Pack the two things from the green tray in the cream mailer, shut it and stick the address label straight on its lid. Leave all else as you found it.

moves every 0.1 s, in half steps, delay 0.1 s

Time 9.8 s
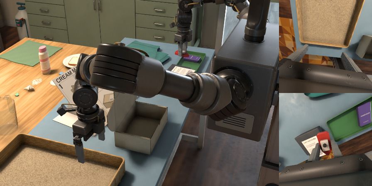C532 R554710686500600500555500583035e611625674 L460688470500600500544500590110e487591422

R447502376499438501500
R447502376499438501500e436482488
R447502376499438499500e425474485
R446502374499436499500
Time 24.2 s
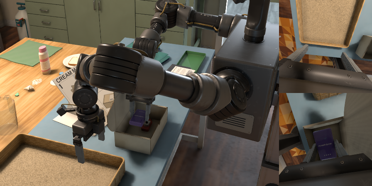C532 R497716550493598481406500534055e528627615 L460688470500600500544500590110e487591422

hold
hold
hold
hold
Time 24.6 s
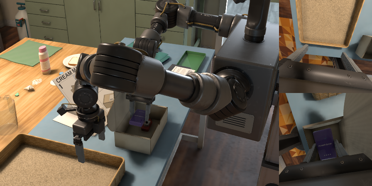C532 R497715550493598481406500534055e528627615 L460688471500600500544500590110e487591422

R501500499
hold
hold
hold
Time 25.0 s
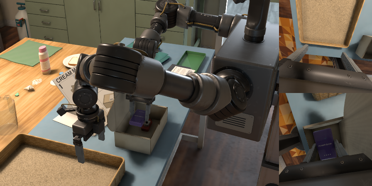C532 R497715550493598481406500534055e528627615 L460688470500600500544500590110e487591422

hold
R501528501
R501556501500498500500
R503576500e494542495
R500574500e495540493
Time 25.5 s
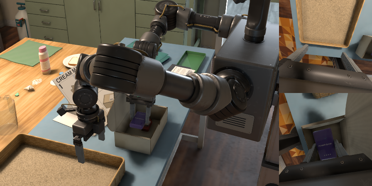C532 R497720550493598481406500534055e527631615 L460688470500600500544500590110e487591422

R501574499500500500500e494544492
R501570499e497544492
R501554499
R501536501
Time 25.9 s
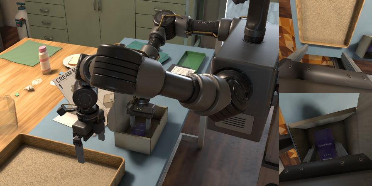C532 R497735550493598481406500534055e526641613 L460688470500600500544500590110e487591422

R501526501
R501522501
R500514500
R500506500500500500514
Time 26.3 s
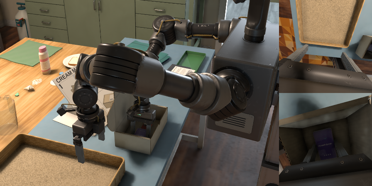C532 R498741550493598481406500534055e526646612 L460688470500600500544500590110e487591422

hold
hold
hold
hold
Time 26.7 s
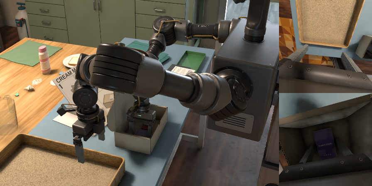C532 R498741550493598481406500534069e526646612 L460688470500600500544500590110e487591422

hold
R500500500 L500498500
R500490500e499480501 L500490500e504482498
R500476500e499464501 L500476500e503468500
R500460500e499450501 L501462501e503454500
R500450500e500444503 L501450501e507446498
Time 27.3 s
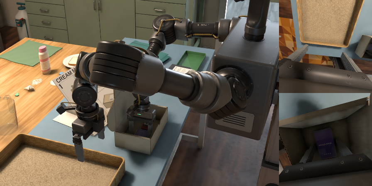C532 R497739550493598481406500534069e526643612 L460686470500600500544500590110e487588422

R500446500e500440503 L501446501e508444500
R500452500e500444503 L500450500e507448498
R500456500e500448503 L500456500e504450498
R500458500e500448503 L500458500e504450498
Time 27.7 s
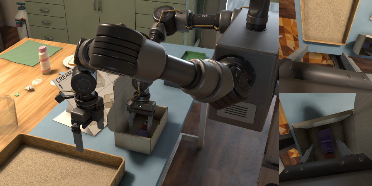C532 R498729550493598481406500534069e526634612 L460676470500600500544500590110e487579422

R500458500e500448503 L500458500e504450498
R501460501e500450503 L500460500e503452500
R500460500e500450503 L501460501e503452500
R500462500e500450503 L503460500e503452500
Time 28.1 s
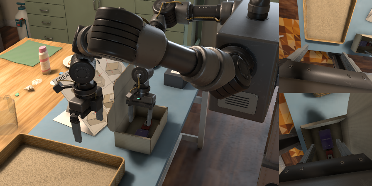C532 R498720550493598481406500534069e526625612 L460667470500600500544500590110e488570422

R500456500e499446501 L500456500e504450498
R500456500e500448503 L500456500e504450498
R500458500e500450503 L500460500e503452500
R500464500e500452500 L501464501e503454500
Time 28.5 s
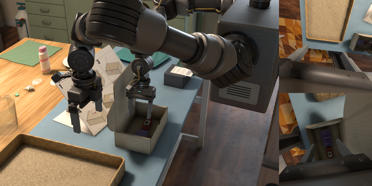C532 R497711550493598481406500534069e526616612 L460658470500600500544500590110e487561422

R500472500e500458500 L500472500e499460501
R500486500e500472500 L500484500e500472500
hold
R500502500
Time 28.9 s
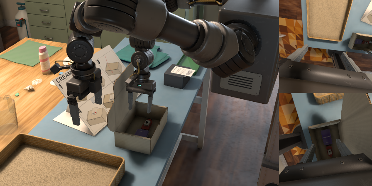C532 R498705550493598481406500533069e526609612 L460652470500600500544500590110e487554422

hold
hold
hold
B498500500
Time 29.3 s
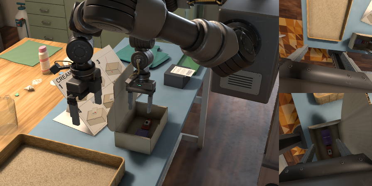C532 R497705550493598481406500533069e526609612 L460652470500600500544500590110e487555422

B490500501
B475500502
B460500504
B449500505
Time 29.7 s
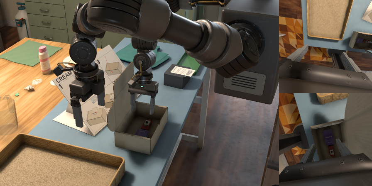C532 R502706547494598480406501533069e530609610 L464653468501600499544500590110e491554420

B443500506
B440500505
B444500505
B454500504
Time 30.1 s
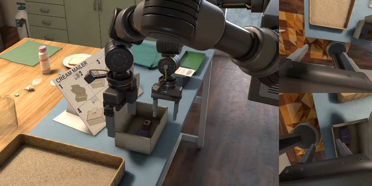C532 R525705535493598481405500532069e549609599 L489652454500600500542500591110e513554409

B468500504
B483500502
hold
hold
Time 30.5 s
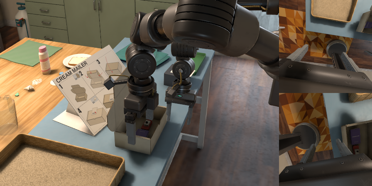C532 R535705529493598481405500531069e561609592 L500652448500600500541500591110e527555402

hold
hold
hold
hold
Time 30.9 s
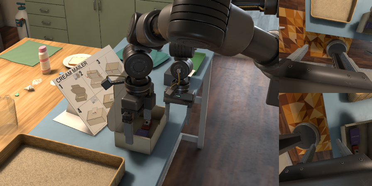C532 R534705530494598480405500531069e561609592 L498652449500600500542500591110e527554402

hold
hold
hold
L500502500
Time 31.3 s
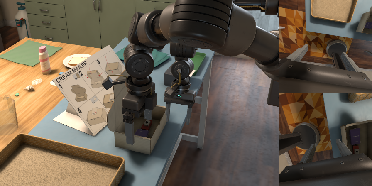C532 R534705529494598481405500531069e561609592 L499652449500600500542500591110e527554402

L500500494
L497496489501498501500
L491494480503496503500
L488492472504496504500e525494471
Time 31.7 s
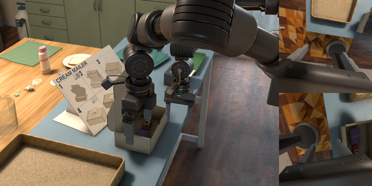C532 R534705530494598480405500531069e561609592 L498651448500600500541500591110e527555401

L486490465506496505500e530494465
L486488459507496504500e533496459
L484488455509494505500e537500452
L484490450509494505500e539506446
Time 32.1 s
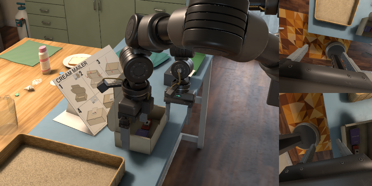C532 R534705529494598480405500531069e561609592 L495649441497600505538497592110e532555394

L484494444510494507500e543512442
L485496442513494507500e546520439
L488502442516494507500e550524438
L491506445517494505500e547536438
